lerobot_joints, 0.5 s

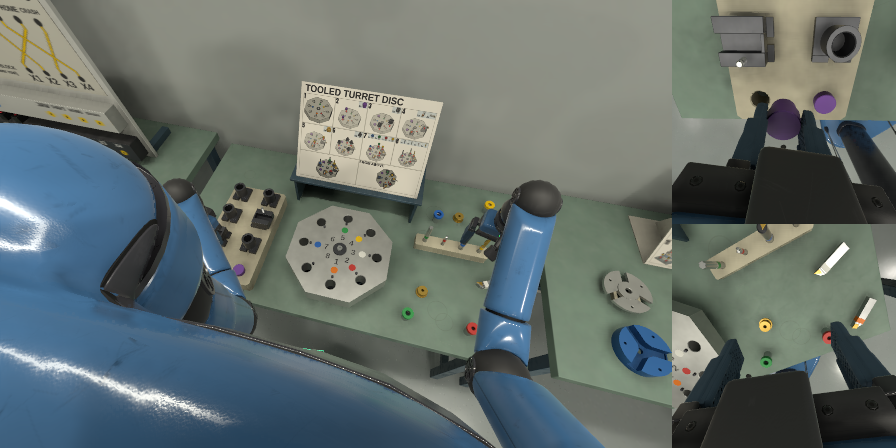R joints -10 24 95 0 -113 10, 573 -129 1076, 10 2 -99, 0 -100 -2, 94. L joints 58 7 99 0 -106 -54, 287 554 967, 0 1 -100, 7 -100 -1, 34. Torso joints 831. Base. Head 28 58. Camera 90 33 1742, 46 25 -85, 48 -88 0
{"right_j1.pos": -9.9, "right_j2.pos": 24.0, "right_j3.pos": 94.7, "right_j4.pos": 0.0, "right_j5.pos": -112.7, "right_j6.pos": 9.9, "right_grip.pos": 100, "left_j1.pos": 58.3, "left_j2.pos": 6.9, "left_j3.pos": 98.9, "left_j4.pos": -0.3, "left_j5.pos": -105.5, "left_j6.pos": -54.3, "left_grip.pos": 36, "t1.pos": 830.5, "forward.pos": 0.0, "left.pos": 0.0, "turn_left.pos": 0.0, "pan.pos": 28.5, "tilt.pos": 58.2}

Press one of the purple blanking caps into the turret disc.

{"right_j1.pos": -9.9, "right_j2.pos": 24.0, "right_j3.pos": 94.7, "right_j4.pos": 0.1, "right_j5.pos": -112.6, "right_j6.pos": 9.8, "right_grip.pos": 100, "left_j1.pos": 38.0, "left_j2.pos": 8.3, "left_j3.pos": 100.1, "left_j4.pos": 0.1, "left_j5.pos": -108.5, "left_j6.pos": -24.3, "left_grip.pos": 25, "t1.pos": 830.5, "forward.pos": -0.1, "left.pos": -0.1, "turn_left.pos": 0.0, "pan.pos": 28.5, "tilt.pos": 58.2}
